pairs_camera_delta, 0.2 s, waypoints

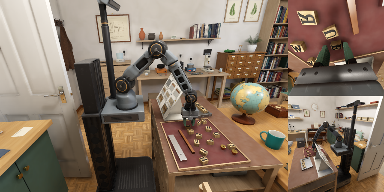R 292 176 901, 4 93 38, -100 1 9, 40. Base. Camera 574, -3 -93 -38

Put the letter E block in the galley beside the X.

position x=+0 y=+5 z=+2 | base forward=+0 left=+0 turn_left=+0.0
